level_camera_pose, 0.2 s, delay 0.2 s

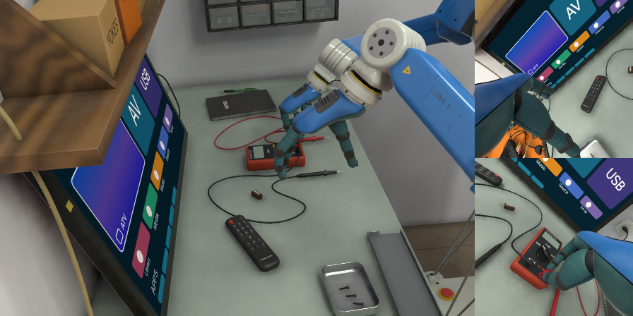R 100 625 1071, 0 100 0, -100 0 0, 0, tips 15 36 124, 16 56 125, 7 45 63. L 95 444 659, 0 100 0, 100 0 3, 96, tips 15 12 123, 21 -106 124, 4 -106 125. Base. Camera 689, -5 54 84, 100 9 0
R525656518500600500400500500000t500500500i500500500m500500500 L524611415500600500600500503096t500500500i500500500m500500500 B500500500

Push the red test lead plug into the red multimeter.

R525660518t501510497i502489496
